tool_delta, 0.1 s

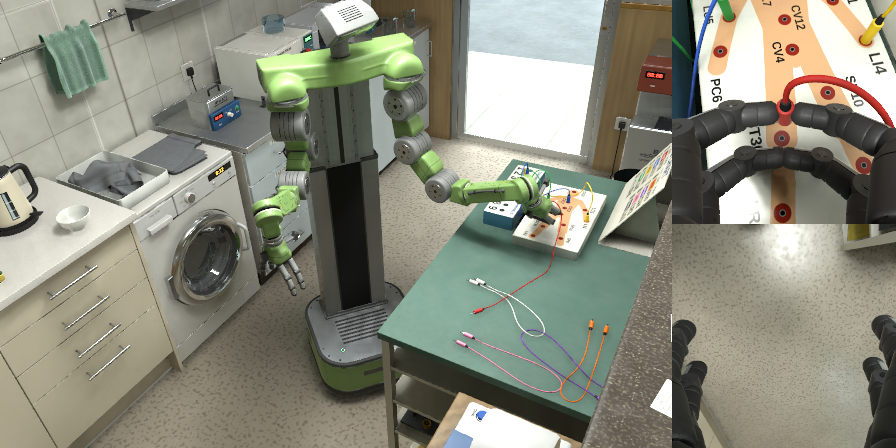R -277 1199 1432, 3 100 3, 71 0 -71, 126, tips 18 -74 147, 18 74 147, -18 74 147, -18 -74 147. L 608 1227 1701, 47 76 46, 69 0 -72, 6, tips 18 11 131, 18 -11 131, -18 -6 130, -18 6 129. Base. Camera 2111, -5 57 82, 100 9 0

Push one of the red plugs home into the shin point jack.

R500500500t500500500i500500500m500500500r500500500 L499499500500500500494t501495497i500508496m500506497r500495497 B500500500
